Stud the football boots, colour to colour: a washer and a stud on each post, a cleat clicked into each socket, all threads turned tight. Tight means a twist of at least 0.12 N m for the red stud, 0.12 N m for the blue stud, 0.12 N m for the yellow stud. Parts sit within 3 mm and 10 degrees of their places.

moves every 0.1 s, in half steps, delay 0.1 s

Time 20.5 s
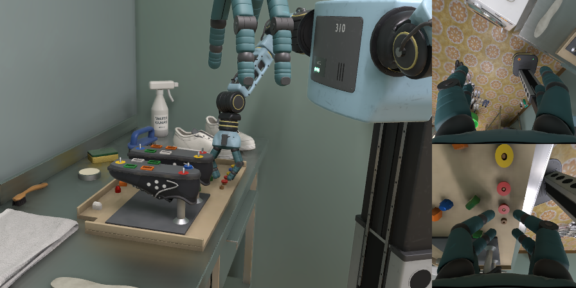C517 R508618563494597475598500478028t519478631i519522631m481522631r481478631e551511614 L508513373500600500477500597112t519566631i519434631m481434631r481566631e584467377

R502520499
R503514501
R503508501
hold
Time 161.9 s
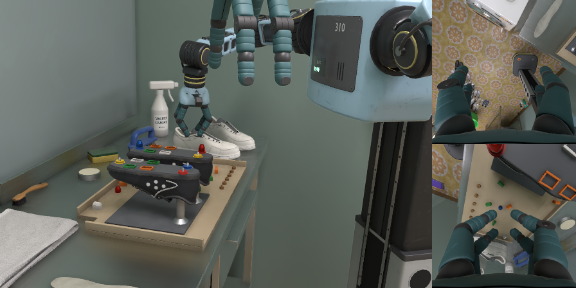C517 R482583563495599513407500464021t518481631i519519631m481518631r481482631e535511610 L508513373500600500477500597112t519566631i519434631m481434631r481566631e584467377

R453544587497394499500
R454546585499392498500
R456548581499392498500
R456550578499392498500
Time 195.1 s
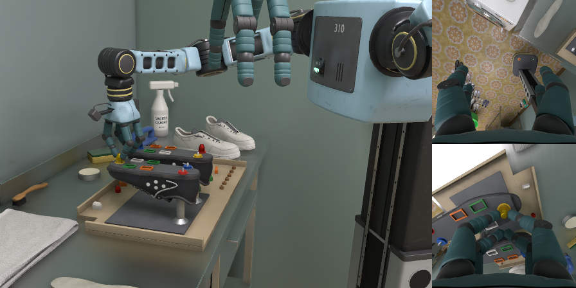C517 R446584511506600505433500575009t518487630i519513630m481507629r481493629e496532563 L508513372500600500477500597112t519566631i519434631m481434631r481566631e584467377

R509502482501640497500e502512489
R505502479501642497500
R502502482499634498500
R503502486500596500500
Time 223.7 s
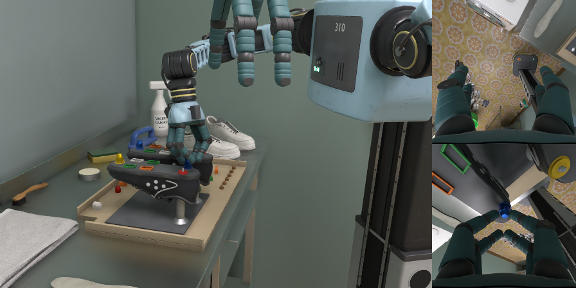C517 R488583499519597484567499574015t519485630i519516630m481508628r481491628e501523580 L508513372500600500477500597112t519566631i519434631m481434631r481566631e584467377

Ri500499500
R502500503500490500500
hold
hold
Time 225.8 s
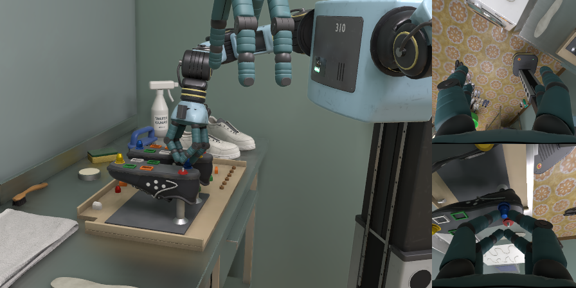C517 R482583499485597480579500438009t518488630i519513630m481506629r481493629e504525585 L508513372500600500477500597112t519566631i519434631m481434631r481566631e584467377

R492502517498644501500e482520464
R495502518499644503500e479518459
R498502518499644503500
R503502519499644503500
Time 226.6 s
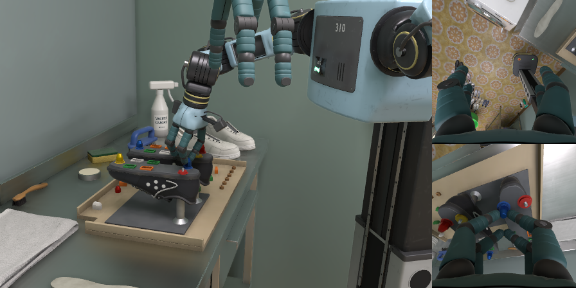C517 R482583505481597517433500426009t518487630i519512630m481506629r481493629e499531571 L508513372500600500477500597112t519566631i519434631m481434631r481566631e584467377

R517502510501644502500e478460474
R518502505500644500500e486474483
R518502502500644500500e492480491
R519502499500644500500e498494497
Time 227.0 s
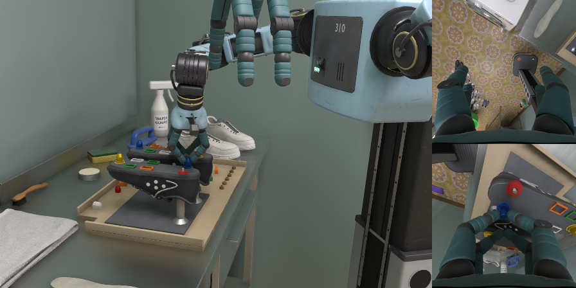C517 R485583506500597525400500499009t518487630i519512630m481506629r481493629e496526568 L508513372500600500477500597112t519566631i519434631m481434631r481566631e584467377

R518502495500644500500e503504505
R516502492500644500500e508512512
R514502488502644499500
R510502486502644499500
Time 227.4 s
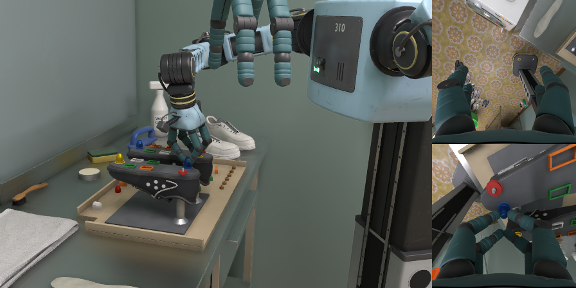C517 R488583505518597517431500573009t518487630i519513630m481506629r481493629e497527570 L508513372500600500477500597112t519566631i519434631m481434631r481566631e584467377

R507502486500636500500
R505502489499598498500
R504502495499556498500
hold
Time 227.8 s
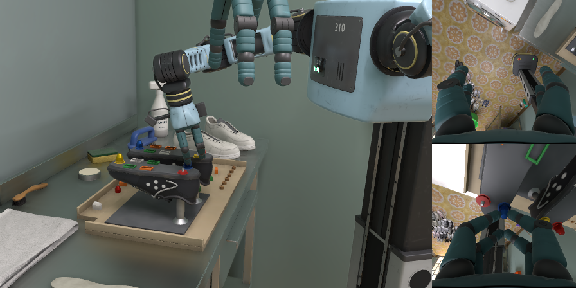C517 R489583503525597502493500600009t518488630i519513630m481506629r481493629e499529574 L508513373500600500477500597112t519566631i519434631m481434631r481566631e584467377

hold
hold
R503502501500500500500
Rt500502500i500497499m500499500r500501500
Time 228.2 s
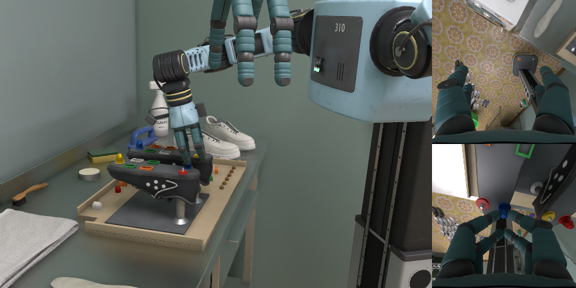C517 R489583502526597500499500600009t518488630i519513630m481506629r481493629e499529575 L508513372500600500477500597112t519566631i519434631m481434631r481566631e584467377

R503500501t500501500i500501500m500499500r500499500
R502500503500474500500t500498500i500502500m500502500r500498500
R500500510500430500500t500496500i500503500m500504500r500496500
R497500514500392500500r500497500e481486469
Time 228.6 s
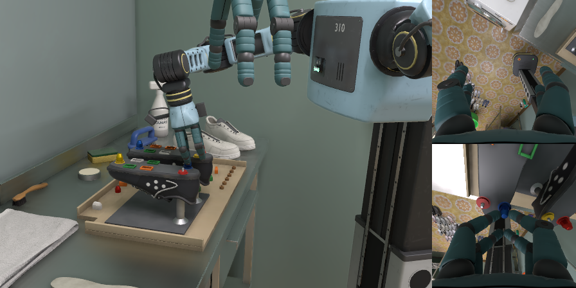C517 R489583503525597504485500599013t518486630i519515630m481508629r481491629e499529573 L508513372500600500477500597112t519566631i519434631m481434631r481566631e584467377

R496498515500370500500
R493498514500362500500t500501500i500501500
R490498514500358500500t500501500m500504500r500497500
R489498512500358500500t500499500m500506501r500495501
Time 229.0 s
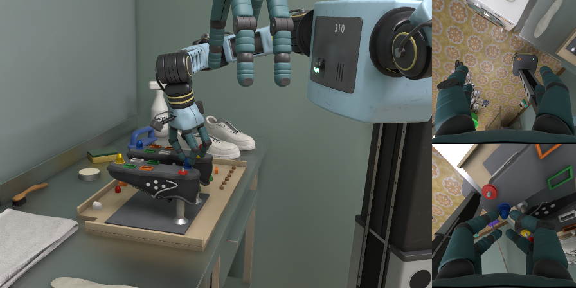C517 R487583505515597520420500560016t518485630i519517630m481511629r481488629e496526569 L508514372500600500477500597112t519566631i519434631m481434631r481566631e584467377

R487498509502358499500t500498501r500495502e492478491
R485498506503358501500t500498501m500504502r500496502e493474497
R484500501501358502500i500501501m500503501r500497501e496474505
R486500497500358500500t500499500e500476514
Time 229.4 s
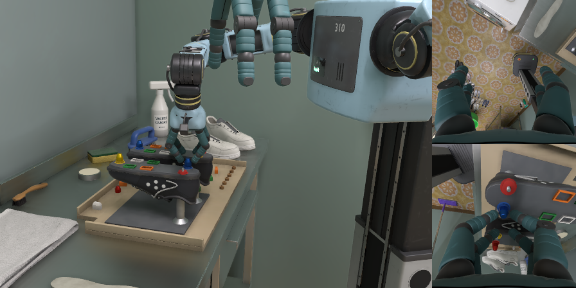C517 R484583506495597525402500482018t518483631i519517631m481517631r481483631e495523568 L508513372500600500477500597112t519566631i519434631m481434631r481566631e584467377

R487500495500358500500
R490498492500358500500
R490498490500358500500
R495498489500358500500e515478536
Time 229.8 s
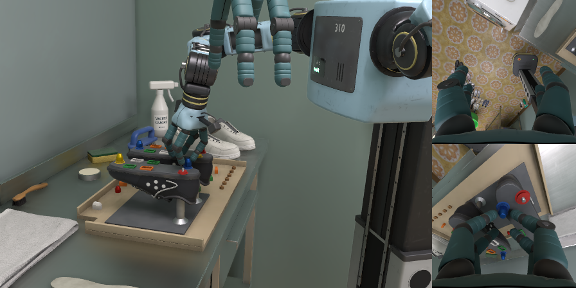C517 R481583504478597514446500416020t518482631i519518631m481518631r481482631e496520573 L508513372500600500477500597112t519566631i519434631m481434631r481566631e584467377

R497498488500358500500
R500498486501358502500
R504498485501358502500
R507498486500358500500
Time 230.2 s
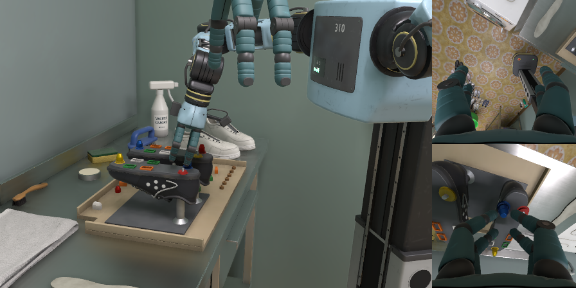C517 R480583501475597494525500403020t518482631i519518631m481518631r481482631e499516580 L508513372500600500477500597112t519566631i519434631m481434631r481566631e584467377

R511500488500358500500e519484531
R512500489500358500500
R514498493498358501500
R517498496498358501500
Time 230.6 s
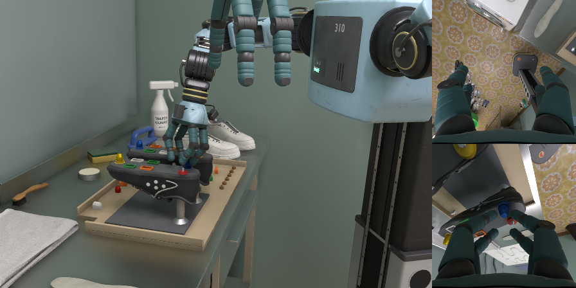C517 R483583499488597478588500452020t518482631i519518631m481518631r481482631e502514585 L508513372500600500477500597112t519566631i519434631m481434631r481566631e584467377

R518498498498358501500
R519498499500358500500
R519498504500358500500e484494477
R517498508500358500500
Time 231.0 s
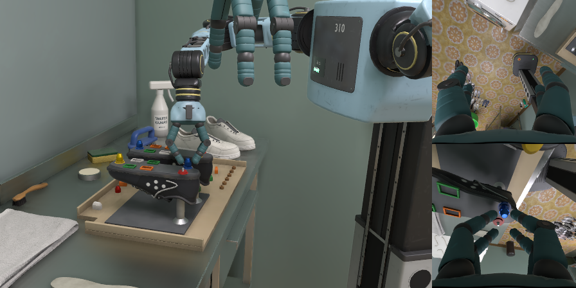C517 R486583498508597476595500531020t518482631i519518631m481518631r481482631e502514584 L508513373500600500477500597112t519566631i519434631m481434631r481566631e584467377

R517498510500356500500
R514500510499380498500
R509500506499424498500
hold
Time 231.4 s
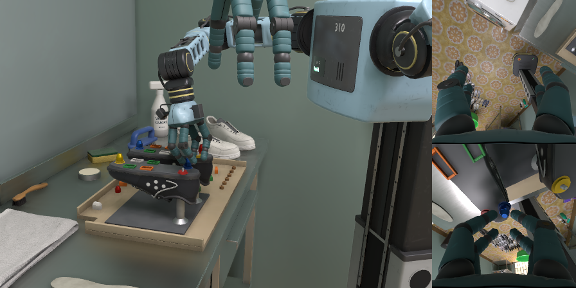C517 R488583500522597487553500585020t518482631i519518631m481518631r481482631e499514579 L508514372500600500477500597112t519566631i519434631m481434631r481566631e584467377

R502498503
hold
hold
R502500503t500505500i500494500m500495500r500505500
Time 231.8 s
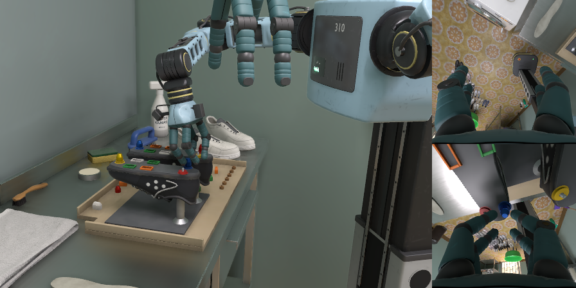C517 R488583500523597488549500587020t518482631i519518631m481518631r481482631e498514579 L508513372500600500477500597112t519566631i519434631m481434631r481566631e584467377

R502500503498500501500
Rt500505500i500494500
Rt500502499i500494498m500496499r500504499
R501502502t500504498i500491496m500493497r500507497
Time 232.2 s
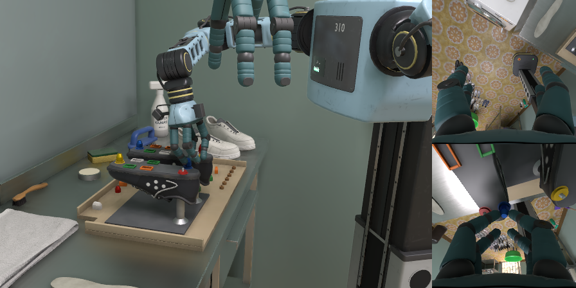C517 R488583500522597487549500587011t518487631i519514632m481513631r481487631e499514579 L508513372500600500477500597112t519566631i519434631m481434631r481566631e584467377

R501504502500508500500t500506498i500489496m500492497r500508497
R498504497500546500500i500491497
R493504493500590500500e513498523
R490504492500624500500e517496529
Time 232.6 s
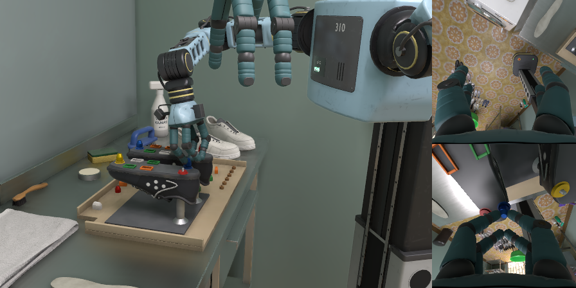C517 R488583500519597483566500575008t518488630i519513631m481507629r481493628e500514581 L508513372500600500477500597112t519566631i519434631m481434631r481566631e584467377

R487504495500638500500i500491497e517494529
R485504496497642499500e516498523
R483504500497642499500
R483504504497642499500
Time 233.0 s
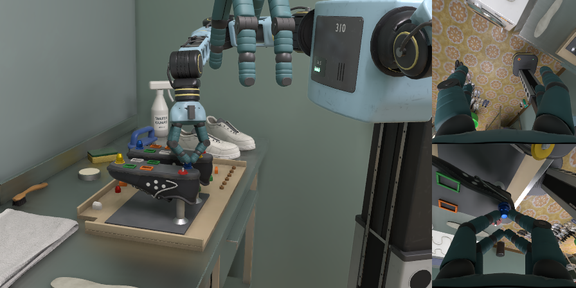C517 R485583498501597475600500505008t518488630i519513631m481507629r481493629e502513585 L508513372500600500477500597112t519566631i519434631m481434631r481566631e584467377

R483504507497644499500
R485504510498644501500
R486504512498644501500e487508480
R488504515498644501500e481510469
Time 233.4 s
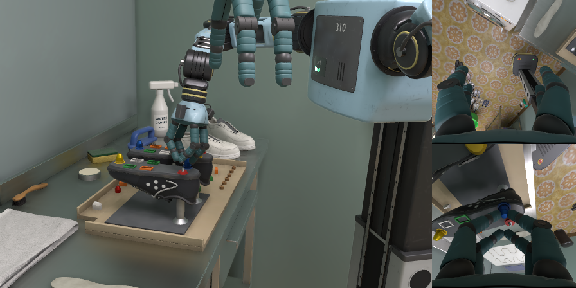C517 R482583500482597482572500431008t518488630i519513631m481507629r481493629e502515584 L508514372500600500477500597112t519566631i519434631m481434631r481566631e584467377

R492504517498644501500e479512466
R496504519498644501500e479516461
R499504520499644503500e478520457
R503504519501644502500e479522454
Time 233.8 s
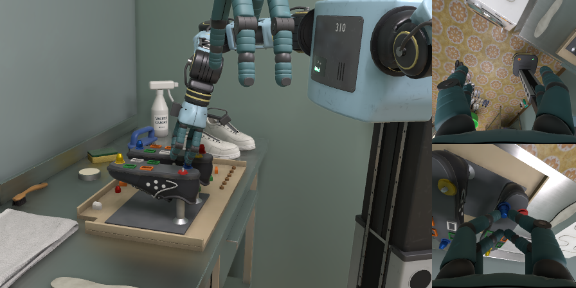C517 R481583503475597500498500400008t518488630i519513631m481507629r481493629e498517578 L508514372500600500477500597112t519566631i519434631m481434631r481566631e584467377

R506504520501644502500e481522455
R510504518501644502500e485522460
R513504515501644502500e487522460
R515504512501644502500
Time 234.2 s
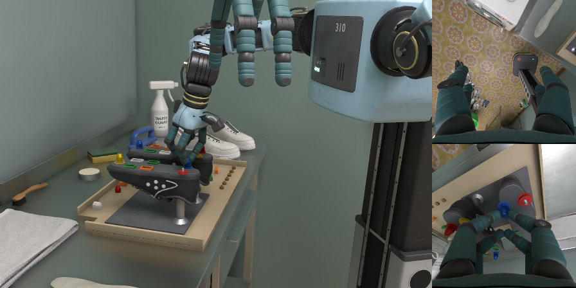C517 R482583505483597519425500434008t518488631i519512631m481507629r481493629e496520571 L508514372500600500477500597112t519566631i519434631m481434631r481566631e584467377

R517504510501644502500
R519504506500644500500
R519504504500644500500e503522493
R519504499500644500500e504520499
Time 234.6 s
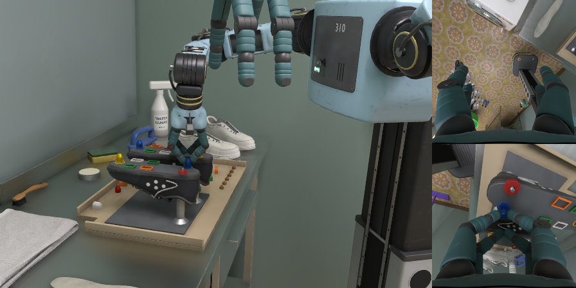C517 R485583506502597525400500510008t518488631i519512631m481507629r481493629e495524568 L508513372500600500477500597112t519566631i519434631m481434631r481566631e584467377

R517504496502644499500e507518507
R514504493502644499500e510520515
R513504491502644499500e513516523
R511504488500644500500
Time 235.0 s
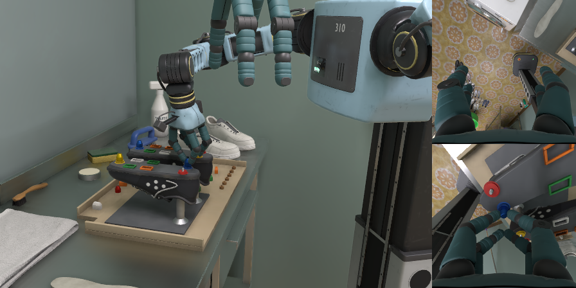C517 R488583505520597515439500580008t518488631i519512631m481507629r481493629e497527570 L508513372500600500477500597112t519566631i519434631m481434631r481566631e584467377

R508504487499636498500
R506504491499598498500
hold
R502504499
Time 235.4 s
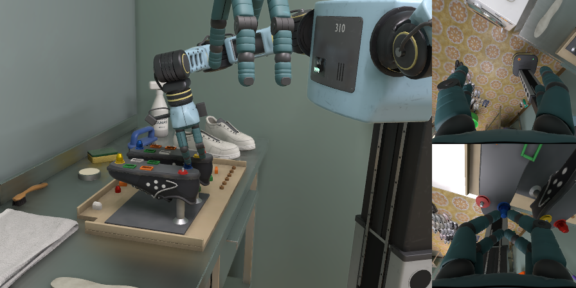C517 R489583503525597501496500600008t518488631i519512631m481507629r481493629e499529575 L508513373500600500477500597112t519566631i519434631m481434631r481566631e584467377

hold
hold
R501504502500502500500
hold
hold
